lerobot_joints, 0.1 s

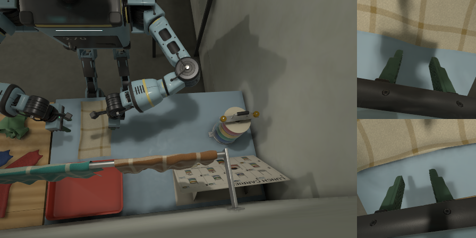R joints 104 41 -93 114 80 -72 -16, 442 -121 73, 0 21 -98, 100 -1 0, 44. L joints 113 33 -104 111 84 -64 -12, 442 81 72, 0 -21 -98, -100 1 0, 47. Torso joints 405. Base. Camera 832 252 1106, -35 13 -93, 9 99 10
{"right_j1.pos": 104.4, "right_j2.pos": 41.3, "right_j3.pos": -93.2, "right_j4.pos": 113.8, "right_j5.pos": 80.2, "right_j6.pos": -71.7, "right_j7.pos": -16.3, "right_grip.pos": 40, "left_j1.pos": 113.5, "left_j2.pos": 33.3, "left_j3.pos": -104.0, "left_j4.pos": 111.0, "left_j5.pos": 84.3, "left_j6.pos": -64.5, "left_j7.pos": -12.3, "left_grip.pos": 43, "t1.pos": 405.4, "forward.pos": 0.0, "left.pos": 0.0, "turn_left.pos": 0.0}

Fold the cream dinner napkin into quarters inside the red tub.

{"right_j1.pos": 103.4, "right_j2.pos": 39.7, "right_j3.pos": -93.4, "right_j4.pos": 112.7, "right_j5.pos": 79.6, "right_j6.pos": -70.8, "right_j7.pos": -16.0, "right_grip.pos": 40, "left_j1.pos": 113.3, "left_j2.pos": 31.9, "left_j3.pos": -105.3, "left_j4.pos": 110.3, "left_j5.pos": 83.5, "left_j6.pos": -62.9, "left_j7.pos": -10.9, "left_grip.pos": 43, "t1.pos": 405.4, "forward.pos": 0.1, "left.pos": 0.1, "turn_left.pos": 0.0}
